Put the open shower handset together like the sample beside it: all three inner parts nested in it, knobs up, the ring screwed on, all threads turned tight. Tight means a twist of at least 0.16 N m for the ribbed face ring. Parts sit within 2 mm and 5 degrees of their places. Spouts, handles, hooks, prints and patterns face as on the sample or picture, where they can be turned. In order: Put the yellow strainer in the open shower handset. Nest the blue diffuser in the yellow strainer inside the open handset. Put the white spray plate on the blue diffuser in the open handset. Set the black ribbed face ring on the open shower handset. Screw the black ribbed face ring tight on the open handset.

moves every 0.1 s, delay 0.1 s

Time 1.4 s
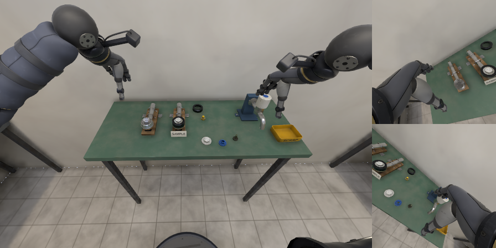C546 R567575343500600500487500599096t515488623i521606624m504606625r487607622l472604602e624515259 L446570359500600500513500401096t515512623i521394624m504394625r487393622l472396602e390556290

hold
B504500494
B513500479
R501501501 B524499461
L503502504 B531499449
B533498447
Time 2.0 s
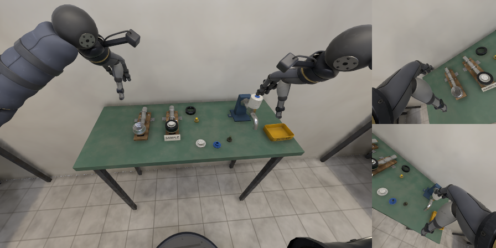C546 R568574343500600501487499599096t515488623i521606624m504606625r487607622l472604602e624515261 L446570359500600500513500401096t515512623i521394624m504394625r487393622l472396602e390556287

R502501501 B529499453
B520499469
R499497496 B508500488
R497497496 L497498495
hold
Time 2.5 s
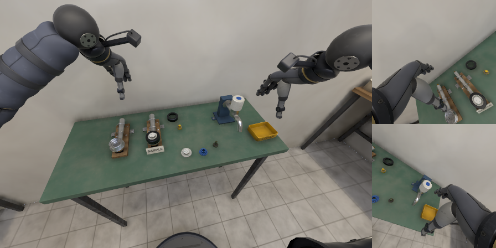C546 R568575343500600500487500599096t515488623i521606624m504606625r487607622l472604602e624515258 L446570359500600500513500401096t515512623i521394624m504394625r487393622l472396602e390556290

hold
hold
L501501502
hold
R499499499
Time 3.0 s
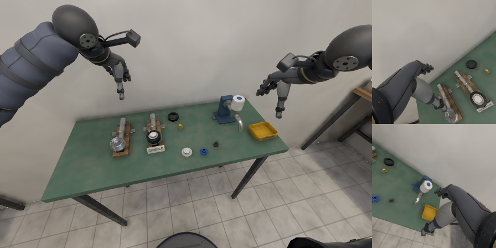C546 R567575343500600500487500599096t515488623i521606624m504606625r487607622l472604602e624515259 L446570359500600500513500401096t515512623i521394624m504394625r487393622l472396602e390556290

hold
hold
hold
Lr500502501
Li501500500m501500500r500525500l501510505
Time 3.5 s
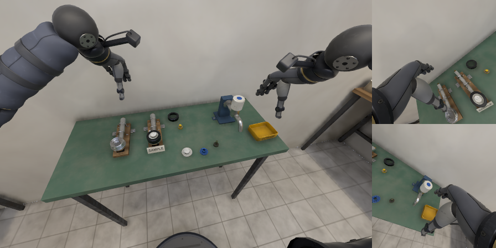C546 R567575343500600500487500599096t515488623i521606624m504606625r487607622l472604602e624515259 L446570359500600500513500401096t515512623i521394624m504394625r487393622l472396602e390556290

Li502500500m502500500r501555484l504540505
Li502500500r502559458l507562483
Lr502537446l506551456
Lr501512463l503524456
Lr501501485l500502476
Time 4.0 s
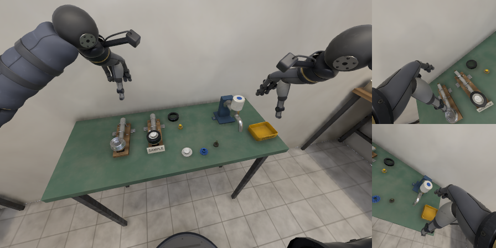C546 R567575343500600500487500599096t515488623i521606624m504606625r487607622l472604602e624515259 L446570359500600500513500401096t515512623i523394624m506394625r490460574l479462576e390556290

Lr500500496l500499492
L501501500t500495501i501508501m500505500r500500498l500499496
L505505501500501500500t500488501i501515501m500512500r500500499
L510511503500502500500t500488501i500514501m500512500
L518519505500504500500t500487500i500511500m500512500
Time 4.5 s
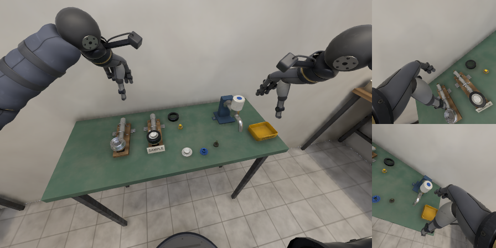C546 R567575343500600500487500599096t515488623i521606624m504606625r487607622l472604602e624515259 L448572360500600500512500401084t515504624i524406626m506402625r490460566l478461560e391556291

L526526507500506500500t500488500i500511500m500512500
L532532509500507500500t500487500i500511500m500512500
L535536510500507500500t500487500i500511500m500512500
L536537511500507500500t500489500i500512500m500512500
L536537510501507499500t500490500i500513500m500512500
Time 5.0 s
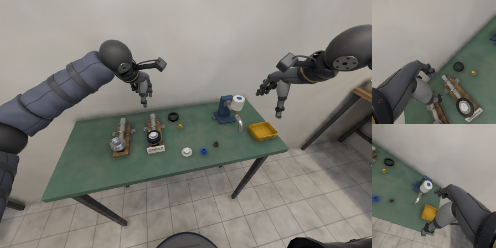C546 R567575343500600500487500599096t515488623i521606624m504606625r487607622l472604602e624515259 L463588364500600499500499400048t515485624i524423626m506421625r490460566l478461560e398564296

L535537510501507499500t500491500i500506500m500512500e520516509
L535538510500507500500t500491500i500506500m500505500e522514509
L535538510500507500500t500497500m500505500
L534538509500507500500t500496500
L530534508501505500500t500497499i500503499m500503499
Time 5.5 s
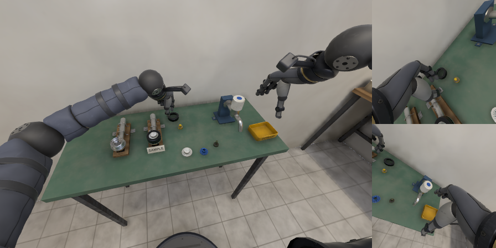C546 R567575343500600500487500599096t515488623i521606624m504606625r487607622l472604602e624515259 L483609370500600499487499401024t515473624i524435626m506434626r490460566l478461560e411573302

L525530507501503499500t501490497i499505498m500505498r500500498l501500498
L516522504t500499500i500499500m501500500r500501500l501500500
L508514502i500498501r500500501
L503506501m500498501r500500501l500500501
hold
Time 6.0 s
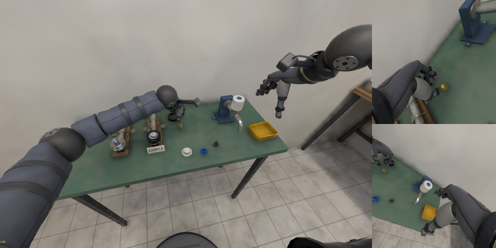C546 R567575343500600500487500599096t515488623i521606624m504606625r487607622l472604602e624515259 L492622373500600500483500402019t515470624i524436626m507436625r490460566l479461560e420580303

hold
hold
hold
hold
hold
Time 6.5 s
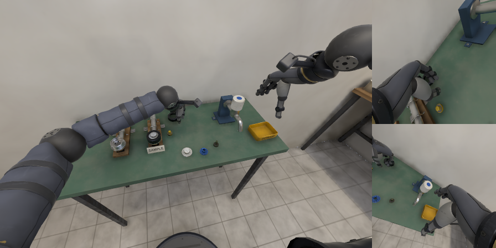C546 R567575343500600500487500599096t515488623i521606624m504606625r487607622l472604602e624515259 L493622373500600500483500402020t515471624i524436626m506436625r490460566l479461560e421580303

hold
L496499496500499501500
L490498492500498501500
L482497485500497502500
L476496479500496503500e475498491
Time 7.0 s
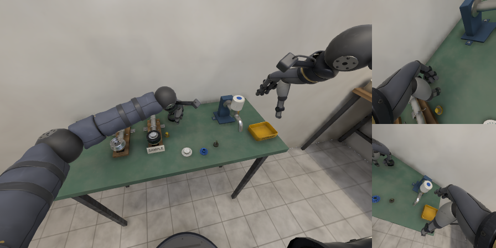C546 R567575343500600500487500599096t515488623i521606624m504606625r487607622l472604602e624515259 L490621370499600500485500401020t515471624i524436626m506436625r490460566l479461560e419580303

L473497477500496503500e473496490
L474499478500496503500
L481503484500496502500
L490506491
L496505496500499501500
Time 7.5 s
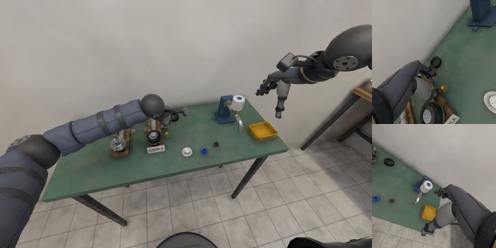C546 R567575343500600500487500599096t515488623i521606624m504606625r487607622l472604602e624515259 L478621360495600501492500400020t515471624i524436626m506436625r490460566l479461560e407580298

hold
hold
hold
L500504501
L500511501
L500518500
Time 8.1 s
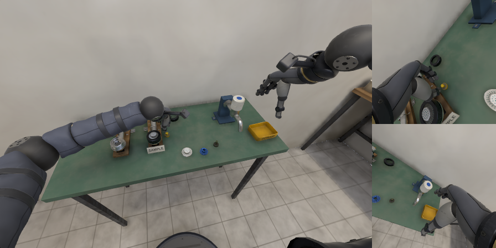C546 R567575343500600500487500599096t515488623i521606624m504606625r487607622l472604602e624515259 L477622359494600501492500400020t515471624i524436626m506436625r490460566l479461560e406581297

L500520500t500496500i500505500m500504500
L500517500t500495500i500506500m500505500
L500512500t500495500i500507499m500505500
L500507500t500496500m500505500
L500503500t500499500m500501500
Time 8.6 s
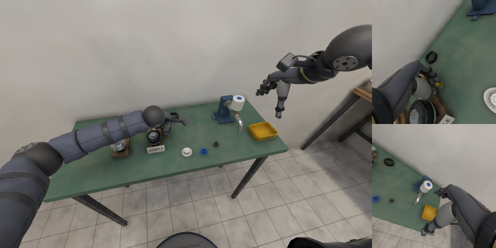C546 R567575343500600500487500599096t515488623i521606624m504606625r487607622l472604602e624515259 L477631359494600501492500400011t515466624i524441626m506440625r490460566l479461560e406586295

Lt500495499i499503500m500502499r500500499l500500499
Lt501491497i499505499m500504498r500500497l501500497
Lt501490496i499506498
Lt501492497m500504498r500500497l501499497
L500499500m500504498r500500497l501500497
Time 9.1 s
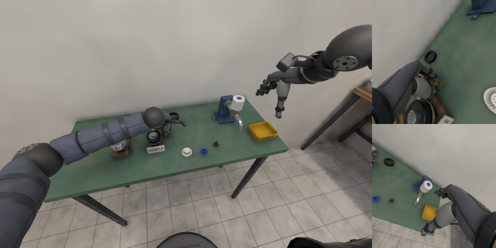C546 R567575343500600500487500599096t515488623i521606624m504606625r487607622l472604602e624515259 L477632359494600501492500400004t516463624i523445625m506443625r490460564l479461557e406586295

L500494500r500500497
L499485500t500492498r500500497l500500498
L497473499r500500497l500500498e497485504
L494463497500501500500m500504499l500500498e492479503
L487456493500502500500r500499498l500499498
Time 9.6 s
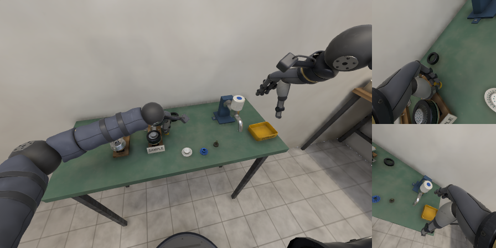C546 R567575343500600500487500599096t515488623i521606624m504606625r487607622l472604602e624515259 L477626359494600501492500400004t515463624i524445625m506443624r490460559l479460554e405583296

L477456489499502500500t501491497
L466465485499502500500
L458477481500502500500m499505498r499499499l500499499
L453489479500503500500
L452498478e460494462
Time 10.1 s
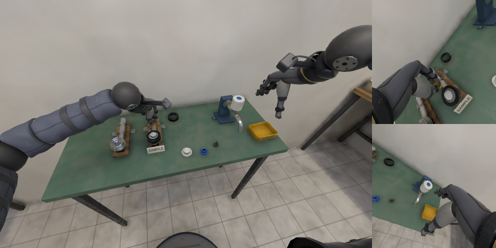C546 R567575343500600500487500599096t515488623i521606624m504606625r487607622l472604602e624515259 L462606352494600501489501401003t515463624i524445625m506443625r490459557l479459552e392574289

L451503478499502500500r500498499e461494457
L452506478499503500500e465496454
L457508480e471497456
L463509483500502500500e478495461
L474510488
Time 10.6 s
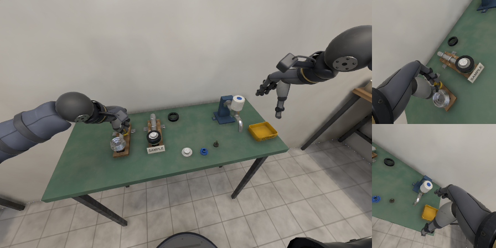C546 R567575343500600500487500599096t515488623i521606624m504606625r487607622l472604602e624515259 L437608341495600501484500401003t515463624i524445625m506443625r490457556l478459551e372571266

L485510493
L494506498
L499502500
hold
hold
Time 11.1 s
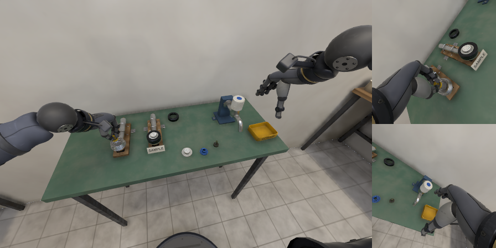C546 R567575343500600500487500599096t515488623i521606624m504606625r487607622l472604602e624515259 L429611337495600501483500401003t515463624i524445625m506443625r490457556l478459551e368570257

L500506500
L501512500
L501515500
L500514500
L500513500
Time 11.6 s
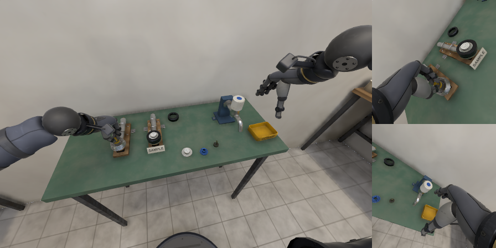C546 R567575343500600500487500599096t515488623i521606624m504606625r487607622l472604602e624515259 L429616337495600501483500401003t515463624i524445625m506443625r490457556l478459551e368572257

L500510500
hold
L500501500
hold
Lt501493498i499504499
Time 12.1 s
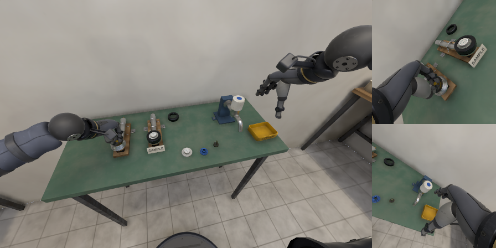C546 R567575343500600500487500599096t515488623i521606624m504606625r487607622l472604602e624515259 L429620337495600501483500401003t515463624i524445625m506443625r490457556l478459551e368574257

Lt501496499i499503500m500503499
Lt500499500i500501500m500501500
Lt500501500i500499500m500499500
Lt500501500i500497500m500498500
Lt500503500i500496500m500496500
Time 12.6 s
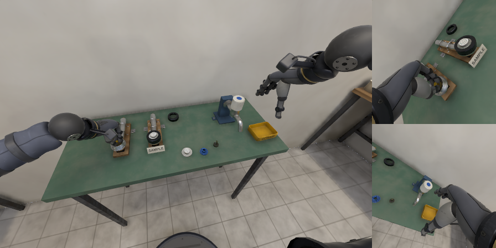C546 R567575343500600500487500599096t515488623i521606624m504606625r487607622l472604602e624515259 L429620337495600501483500401005t515464624i524445625m506443625r490457556l478459551e368574257

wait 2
Lt500502500
Lt500502500
Lt500503500
Lt500506500i500495500m500497500r500500501l500500501
L500499500t500507500m500496500r500501502l500500503
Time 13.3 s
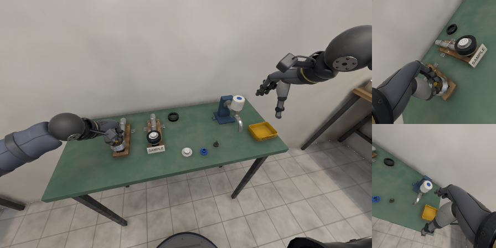C546 R567575343500600500487500599096t515488623i521606624m504606625r487607622l472604602e624515259 L429620337495600501483500401011t515466623i524442625m506439625r490457556l478459551e368574257

L500497500t500509501i500493500m500495500r500502506l500501503
L500493499t500511501i500492500m501494500r500501504l501502505
L502489499t500510502i500492501m501494501l500501503
L509484499t500508501i500497500m500498500r500500502l500500503
L519481500t500499500i500501500l500500502
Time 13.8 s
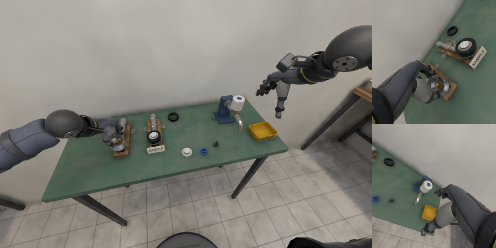C546 R567575343500600500487500599096t515488623i521606624m504606625r487607622l472604602e624515259 L430616337495600501483500401032t515478624i523431625m507432625r490459561l478460556e368573257

L533486501t500495500m500501500r500500502
L546493500r500500502l501500501e520506536
L551498500r500500502l501500501e524506539
L551500500500500499500
L551501499r500501501l500501501
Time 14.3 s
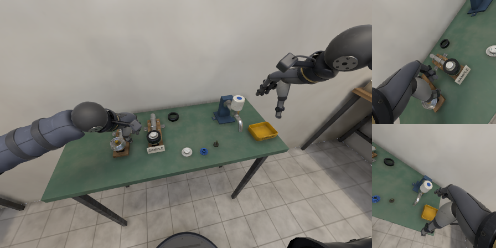C546 R567575343500600500487500599096t515488623i521606624m504606625r487607622l472604602e624515259 L451611337495600501483500401026t515474625i523433625m506432625r490459565l479460559e377574272

L551502499500500499500r500501501
L551502500500500498500
L551502500e537506530
L550503499499501499500e540503528
L550504499e542504525
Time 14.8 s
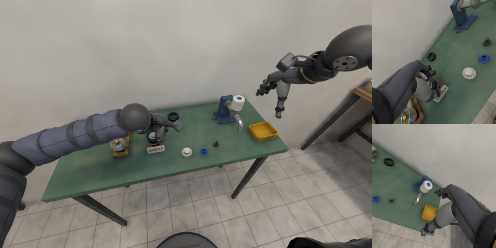C546 R567575343500600500487500599096t515488623i521606624m504606625r487607622l472604602e624515259 L479612337497600501483500402026t515474625i523433625m506432625r490460566l478461559e396579291

L550505499500500499500e544506522
L550506499500500498500e545506518
L550508499e546505515
L549511499500500499500e544506511
L542513499e539507507
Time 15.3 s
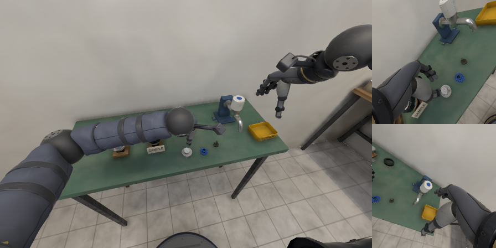C546 R567575343500600500487500599096t515488623i521606624m504606625r487607622l472604602e624515259 L507616337499600500482500402026t515474625i523433625m506432625r490460566l478461559e421581303

L534515500e531508503
L521515500500500499500e519508500
L510512500e507506499
L502507500
L500502500
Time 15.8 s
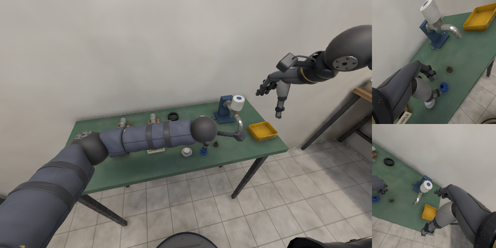C546 R567575343500600500487500599096t515488623i521606624m504606625r487607622l472604602e624515259 L520623337500600499482499402026t515474625i523433625m506432625r490460566l478461559e435585305

hold
hold
L499505499
L499511499
L499518499
L499521499t500495500i500503500m500504500
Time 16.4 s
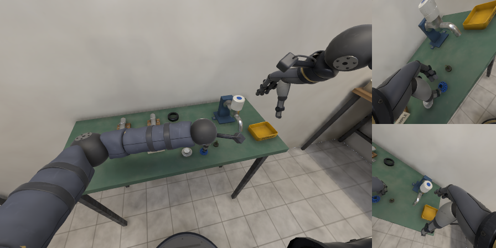C546 R567575343500600500487500599096t515488623i521606624m504606625r487607622l472604602e624515259 L520625337500600500482500402026t515474625i523433625m506432625r490460566l478461559e435587304

L499518499t500494500i500504500m500505500
L500512499t500494500m500505500
L500507500t500494500i500504500m500505500
L500503500t500495500i500504501m500505500
Lt500497500m500505500
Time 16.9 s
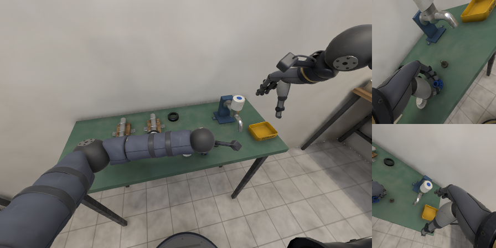C546 R567575343500600500487500599096t515488623i521606624m504606625r487607622l472604602e624515259 L520634336500600500482500402015t515467625i523437625m506438625r490460566l478461559e435591302

Lt500497499i500501500m500501500
Lt501492498i500502499m500502499
L499502500t501488496i500503498m500504498r500500497l501500498
L499501500t501486495i499505498m499505497
L500495500r500500497l501499497
